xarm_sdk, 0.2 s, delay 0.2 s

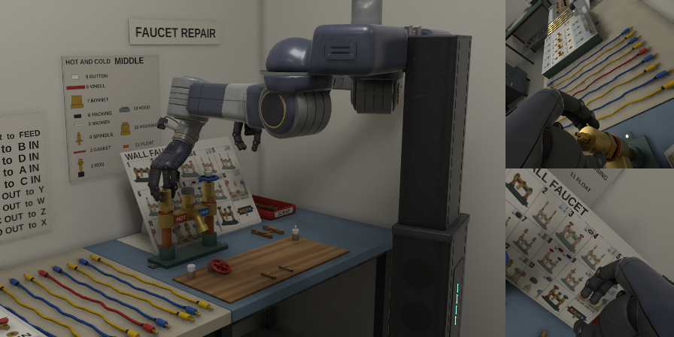R 490 -304 1092, 0 0 -100, 99 -13 0, 28, tips 15 25 124, 23 68 125, 6 68 125, -10 40 66, -21 39 59. L 559 -8 1003, 0 0 -100, -8 -100 0, 28, tips 15 -25 125, 24 -67 126, 6 -68 125, -10 -40 66, -21 -39 60. Base. Camera -394 1158 1380, 50 -84 -20, -86 -51 0
right.set_servo_cartesian([490.2, -304.3, 1092.0, 180.0, -0.2, 82.3])
right.set_gripper_position(249)
right.move_thumb(15.0, 25.0, 124.3)
right.move_index(23.4, 68.1, 125.0)
right.move_middle(5.9, 68.1, 125.4)
right.move_ring(-10.1, 40.4, 66.1)
right.move_little(-21.2, 39.5, 59.1)
left.set_servo_cartesian([558.8, -8.2, 1002.8, -179.8, 0.0, -4.4])
left.set_gripper_position(244)
left.move_thumb(14.9, -25.1, 124.5)
left.move_index(24.2, -67.4, 125.7)
left.move_middle(6.3, -67.9, 125.3)
left.move_ring(-10.0, -40.1, 66.2)
left.move_little(-21.4, -38.9, 59.6)
base.move(0.0, 0.0, 0.0)

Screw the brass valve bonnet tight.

right.set_servo_cartesian([490.2, -304.2, 1092.0, 180.0, -0.1, 82.3])
right.move_thumb(15.2, 25.1, 124.3)
right.move_index(23.4, 68.2, 125.0)
right.move_ring(-10.1, 40.4, 65.5)
right.move_little(-21.7, 39.5, 58.4)
left.set_servo_cartesian([559.1, -7.3, 1003.3, -179.8, 0.1, -4.9])
left.set_gripper_position(88)
left.move_thumb(16.4, -42.1, 120.3)
left.move_index(22.8, -58.1, 123.5)
left.move_middle(6.3, -60.8, 123.1)
left.move_ring(-10.0, -40.1, 63.7)
left.move_little(-20.9, -38.9, 57.1)
